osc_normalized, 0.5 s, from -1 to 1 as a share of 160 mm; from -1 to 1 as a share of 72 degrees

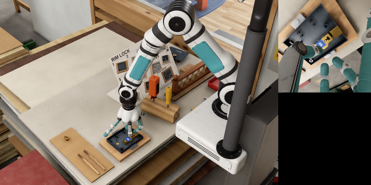R 427 215 100, 0 -2 -100, -100 10 0, 29, tips 0 -21 146, 108 -35 133, 14 19 146, -13 19 146, -112 -36 130. Base. Camera -429 1007 1303, 54 -54 -64, -71 -71 0

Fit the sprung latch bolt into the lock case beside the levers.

[-0.250, -0.298, 0.573, 0.002, -0.007, -0.499, 0.71, 0.000, 0.032, -0.010, -0.007, -0.002, 0.010, -0.017, -0.027, -0.008, 0.020, -0.025, -0.009, 0.013, -0.002, 0.008, 0.000, 0.000, 0.000]
